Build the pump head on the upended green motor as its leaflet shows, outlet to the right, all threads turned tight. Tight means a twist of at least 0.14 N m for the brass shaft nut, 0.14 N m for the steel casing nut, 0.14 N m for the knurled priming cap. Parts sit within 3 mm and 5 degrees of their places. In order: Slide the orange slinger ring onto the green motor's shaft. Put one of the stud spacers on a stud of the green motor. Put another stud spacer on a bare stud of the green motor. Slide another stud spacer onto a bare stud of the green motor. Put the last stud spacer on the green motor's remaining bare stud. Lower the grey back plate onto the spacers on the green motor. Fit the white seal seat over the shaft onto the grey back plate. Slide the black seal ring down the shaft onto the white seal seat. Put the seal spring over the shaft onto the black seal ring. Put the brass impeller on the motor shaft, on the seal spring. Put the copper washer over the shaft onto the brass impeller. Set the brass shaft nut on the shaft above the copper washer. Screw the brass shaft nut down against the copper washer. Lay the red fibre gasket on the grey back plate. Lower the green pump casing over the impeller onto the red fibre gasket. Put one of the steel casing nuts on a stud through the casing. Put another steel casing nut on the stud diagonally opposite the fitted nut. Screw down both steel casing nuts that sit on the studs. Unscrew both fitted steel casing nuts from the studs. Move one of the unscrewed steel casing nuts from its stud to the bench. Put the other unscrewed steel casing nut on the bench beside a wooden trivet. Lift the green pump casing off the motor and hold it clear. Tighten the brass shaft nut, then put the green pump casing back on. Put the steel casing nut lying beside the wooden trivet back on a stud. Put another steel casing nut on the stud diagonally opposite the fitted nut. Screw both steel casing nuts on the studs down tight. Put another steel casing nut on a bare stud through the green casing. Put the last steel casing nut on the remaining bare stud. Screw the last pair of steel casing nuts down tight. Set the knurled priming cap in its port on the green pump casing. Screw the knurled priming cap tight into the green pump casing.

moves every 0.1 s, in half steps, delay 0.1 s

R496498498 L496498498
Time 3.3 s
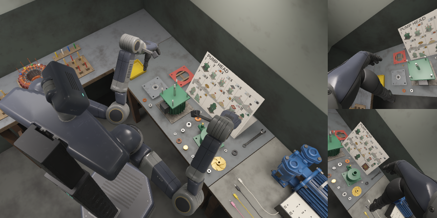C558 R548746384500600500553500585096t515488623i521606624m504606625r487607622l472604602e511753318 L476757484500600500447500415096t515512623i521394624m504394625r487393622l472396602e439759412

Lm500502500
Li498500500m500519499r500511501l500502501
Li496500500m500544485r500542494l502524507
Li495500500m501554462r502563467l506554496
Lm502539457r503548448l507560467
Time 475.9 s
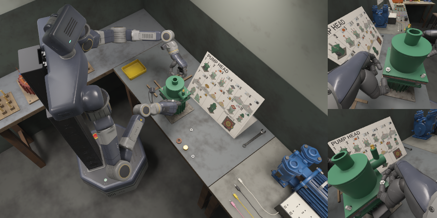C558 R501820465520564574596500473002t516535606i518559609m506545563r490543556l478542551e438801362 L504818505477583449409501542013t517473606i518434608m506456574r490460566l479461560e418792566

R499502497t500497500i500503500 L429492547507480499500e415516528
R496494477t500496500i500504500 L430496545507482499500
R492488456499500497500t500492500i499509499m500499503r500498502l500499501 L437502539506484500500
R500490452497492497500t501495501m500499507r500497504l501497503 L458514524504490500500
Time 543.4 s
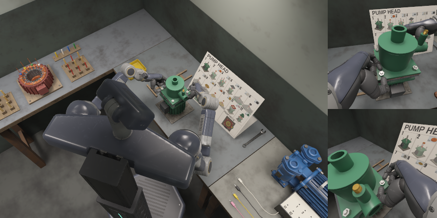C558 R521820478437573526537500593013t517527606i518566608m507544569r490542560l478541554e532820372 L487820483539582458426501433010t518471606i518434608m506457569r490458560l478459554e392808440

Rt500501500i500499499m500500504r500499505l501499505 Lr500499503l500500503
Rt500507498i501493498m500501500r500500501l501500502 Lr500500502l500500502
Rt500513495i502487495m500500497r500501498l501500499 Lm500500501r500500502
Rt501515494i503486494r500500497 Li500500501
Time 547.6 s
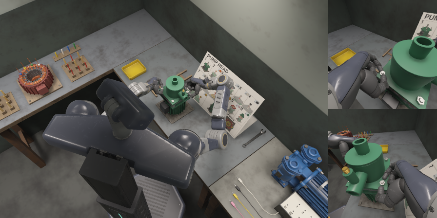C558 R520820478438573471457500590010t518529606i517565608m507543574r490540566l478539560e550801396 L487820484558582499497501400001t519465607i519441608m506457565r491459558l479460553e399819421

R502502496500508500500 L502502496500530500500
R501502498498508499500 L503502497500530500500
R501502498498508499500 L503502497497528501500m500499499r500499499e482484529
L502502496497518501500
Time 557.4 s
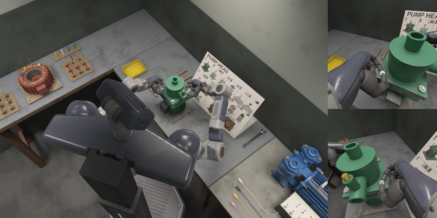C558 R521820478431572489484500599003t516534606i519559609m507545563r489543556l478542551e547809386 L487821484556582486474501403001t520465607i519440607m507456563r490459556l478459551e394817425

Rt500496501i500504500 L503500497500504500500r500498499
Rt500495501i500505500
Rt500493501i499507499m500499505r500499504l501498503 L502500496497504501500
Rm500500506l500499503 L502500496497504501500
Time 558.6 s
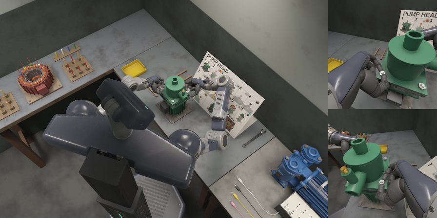C558 R521820478437572471458500591003t519534605i519559605m506544570r490540562l479539556e550802396 L487821484554582483468501405001t521464607i518440607m507455563r490457556l478458551e394816427

Rt502522486i504480487m500500497r500501497l500500498 L502500496498506499500
R496500498500504500500t502522485i504479486m500500497l500500498
R494502498498508499500t502524483i504477484m500500497r500501497l500500498 L502500496498504499500
R496502498498510499500i505477484m500500497l500501498 L502500496500504500500
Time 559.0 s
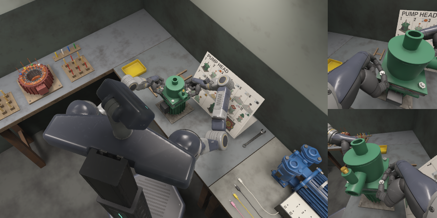C558 R521820478436572472459500591002t519535606i519559607m506544566r490541559l479540553e551802396 L487821484554582482466501406001t521464607i518440607m507455563r490457556l478458551e393816427

R494502498500510500500 L502500496499506502500
R494502498500512500500m500501499r500501498l500501499 L502500496497506501500
R494504498500510500500
R494504498500508500500 L502500496498504499500t499475480
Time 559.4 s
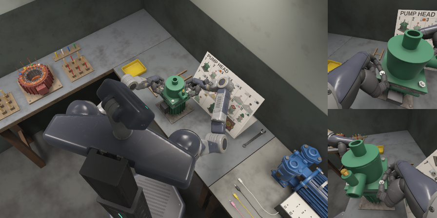C558 R521820478435572476466500594002t518535606i518559607m506544563r490542556l478541551e550804393 L487821484554582480464501407001t521464607i518440607m507455563r490457556l478458551e393815428

hold
R496504498498504499500 L502500496498506499500
R496504498498504499500
L502500496498504499500
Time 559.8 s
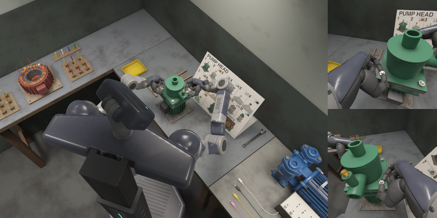C558 R521820478434572478468500595003t517535606i518559608m506545563r490542556l478541551e549805392 L487821484553582479462501408001t521464607i518440607m507455563r490457556l478458551e393815428

R496504498500504500500 L502500496497504501500
L502500496497506501500
R496504498500504500500
R496504498500506500500 L502500496498504499500
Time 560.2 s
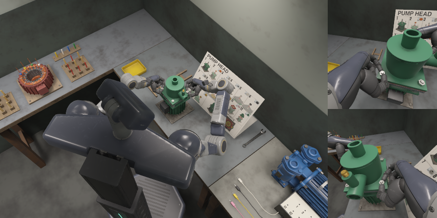C558 R521820478434572479470500595003t517535606i518559608m506545563r490542556l478541551e549805391 L487821484553582478460501408001t521464607i518440607m507455563r490457556l478458551e392814429

L502500496498506499500
R496504500498504499500i506477481r500501500l500501500
R496504500498504499500
R496504498501504498500 L502500496499504502500
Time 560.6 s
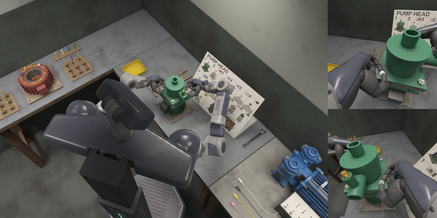C558 R521820478433572481472500596003t517534606i518559608m506545563r490543556l478542551e549806390 L487821484553582477458501409001t521464607i518440607m507455563r490457556l478458551e392814429

R496504498501504498500 L502500496499506502500
R494504498498504499500 L502500496498506499500
R496504500498504499500
R496504500500504500500 L502500496498504499500
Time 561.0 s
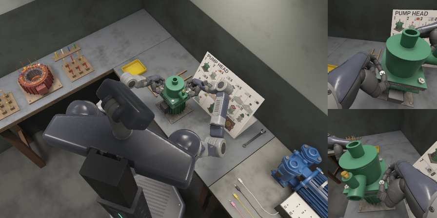C558 R521820478433572482474500597003t517535606i518559608m506545563r490543556l478542551e549807390 L487821484552582476456501410001t521464607i518440607m507455563r490457556l478458551e392814430

R494504498500504500500 L502500496497506501500
R494504498500504500500 L502500496497506501500
R496504500500504500500
hold
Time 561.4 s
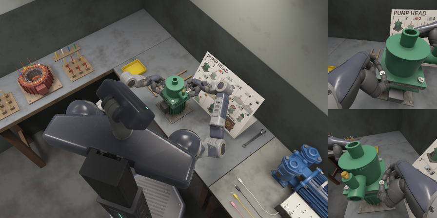C558 R521820478433572484476500597003t517534606i518559608m506545563r490543556l478542551e548807389 L487820484551582475454501411001t520464607i518440607m507455563r490457556l478458551e392813431

hold
Rt502513493i503487492 L502500496498504499500t499475480i505524484
Rt500500501i500499500
Rt499498500i499502500 L502500494499504502500
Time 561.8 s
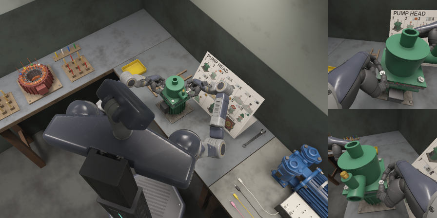C558 R521820478432572484477500597003t518534606i521559608m506545563r490543556l478542551e548808389 L487820483551582474454501411002t520464607i518440608m507455563r490457556l478458551e391813431

Rt499497500i498503500 L502500494499504502500
R494502498t500496501i499505500
Rt500496501i499504500 L503502497498504499500
Rt499496500
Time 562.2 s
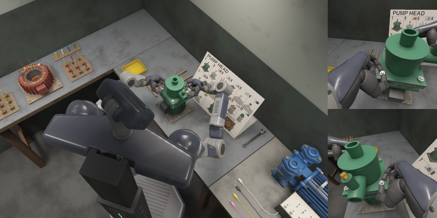C558 R520820478433572484477500597008t518531606i518563608m506545563r490543556l478542551e548808389 L487820483551582474453501412002t520464607i518440608m507455563r490457556l478458551e391813431

R499502497500500500500i499502500 L502500496499504502500
R501502498500490500500t499498500 L503500497499504502500
R501502498501480498500t499498501e516476524
R498502499501476498500 L504502495498504499500
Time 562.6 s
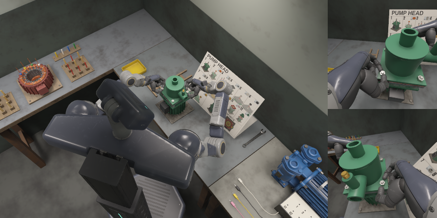C558 R520820478434572481472500596012t517528606i518564607m506545563r490543556l478542551e548807390 L487820484550582473451501413002t520464607i518440608m507455563r490457556l478458551e391813432

R498504499501476498500t500502500i500498500m500499511r500497510l501497508 Lt499475479i505524483
R499504497501484498500t501512496i502490496m500499509r500498508l501497507 L504502495499504502500
Rt502521490i504482490m500500503r500500503l501499503 L504502495499504502500
Rt503525487i505479487m500500497r500500497l501501498
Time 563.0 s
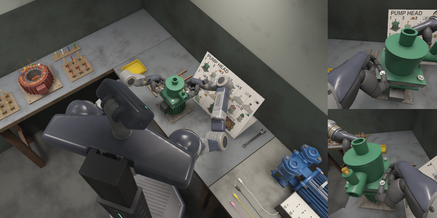C558 R520821477438573472459500591004t518533604i519559605m506544571r490541563l479539557e551802395 L487820483550582472449501414002t520465607i518440608m507455563r490457556l478458551e391812432

R501500498500502500500i504481488r500500497 L504500495500504500500
R501502498500504500500i505479487m500500497r500500497l500500498 L504502495500506500500
R498502499500506500500t503523485i505479485m500500497r500500497l500500498
R498504499498508499500m500500497l500500498 L503502497497504501500
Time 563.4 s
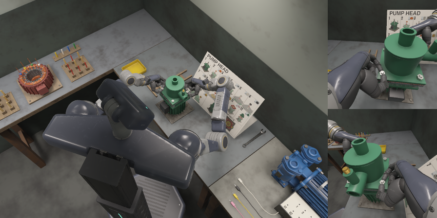C558 R520820477437573473460499592002t518534606i518560607m507544567r490541560l479540555e551802394 L487820483550582471448502415002t519464607i518440608m507455563r490457556l478458551e391812432

R498504499498510499500m500500497r500501497l500501498
R498504499500510500500 L503502497499504502500
R498504499500510500500
Rm500501499r499501499l500501499
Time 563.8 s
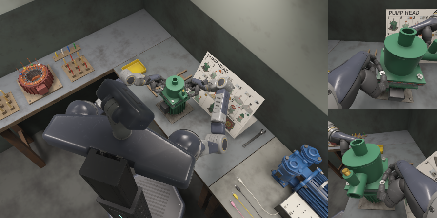C558 R520820477436573477466500594002t517534605i518560607m507544564r490542557l479541552e550804393 L487820483549582470447501415002t520465607i518440608m507455563r490457556l478458551e391812433

R498504499500504500500 L502502496498504499500
R498504499500504500500
R498504499500506500500 L503500497499504502500
L503500497499504502500
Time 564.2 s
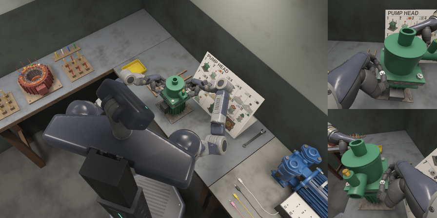C558 R520820477436573479468500595003t517535605i518560607m507545563r490542556l478542551e550805391 L487820483549582469445501416002t520465607i518440608m507455563r490457556l478458551e391812433

R498504499500504500500
L502502496500504500500
R498504499500504500500
L503500497497504501500
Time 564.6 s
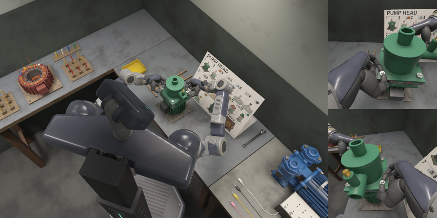C558 R520820477435573480470499595003t517535605i518560607m507545563r490542556l478542551e549805391 L487820483548582469444502417002t520465607i518440608m507455563r490457556l478458551e391811434

R498504499498504499500 L503500497497504501500
R497504501498506499500
L502502496500504500500
R497506501500504500500
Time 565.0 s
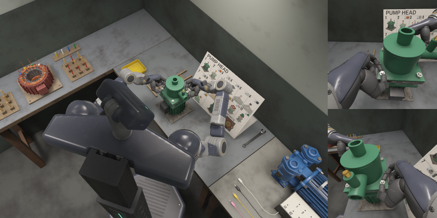C558 R520820477435573481472500596003t517535605i518560607m507545563r490542556l478542551e549806390 L487820483548582468443501418002t519465607i518440608m507455563r490457556l478458551e391811434

R497506501500504500500t504522486i505478483r500501499
R497506501500504500500 L503500497499504502500
R497506501500504500500
R498504499500504500500
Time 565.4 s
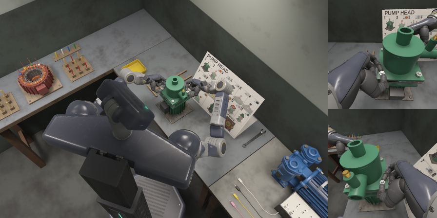C558 R520820477434573483474499597003t518535606i519560607m507545563r490543556l478542551e549807389 L489821481546582466440501420000t517460604i519445606m507455563r490457556l478458551e391811435

R498504499498504499500 L489498511500500500500t504478485i504522484
R498504499498504499500 Li504518487
R498504499500504500500 Lt504478486i504519486
Lt505476483i505520483
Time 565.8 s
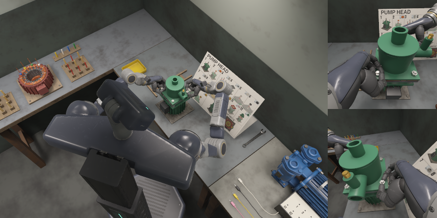C558 R520820477434573484475500597003t518535606i519560607m507545563r490543556l478542551e549807389 L489821481546582465439501421000t517458604i520449606m507455562r490457556l478458551e391811435

Li505521482
L490500515t505475481
Li505522481
Li505521481
R498504499498504499500 L492502510t503482488i503514487m500500503r500501502l500501501
L495500507t501498496i500498496m500501506r500502506l501501503
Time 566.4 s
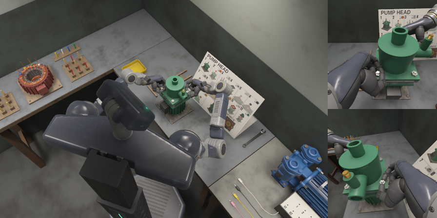C558 R520820477434573484476499597003t518535606i519560607m507545563r490543556l478542551e548807389 L489820481546582465439501421000t517458606i520450608m507455563r490457556l478458551e391810435

R498504499500504500500 L497500503t500512501i498486500m500501511r500501506l501502507
R498504499500504500500 L499500502t501514503i498485501m500502506r500501507l500501504
R498504499500506500500 Lt500513504i498485502m500501504r500501505
Lt500506501i499490500m499500503l500500502
